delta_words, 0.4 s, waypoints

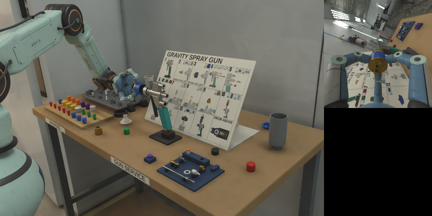R -103 323 1074, 67 -1 -74, 10 99 8, 36, tips 0 -26 132, 22 13 132, -23 13 133. Base. Camera 1268, -2 35 94, 100 7 0

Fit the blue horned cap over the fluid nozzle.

R right 10 near 12 tipright 1 close 15t500505498i494497497m506496497 B500500500
